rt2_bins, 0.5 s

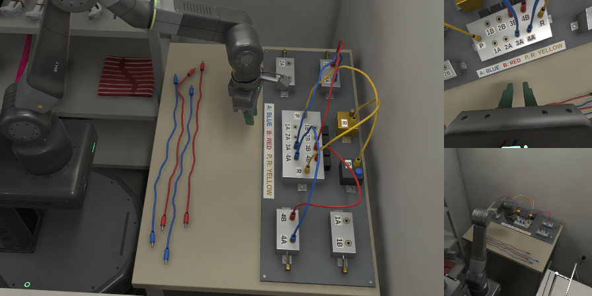R 616 15 912, 11 -2 -99, -24 -97 -1, 21. Base. Camera 584 -811 1948, -3 57 -82, 100 5 0

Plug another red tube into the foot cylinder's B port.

0 107 161 123 140 176 77 207 128 128 128
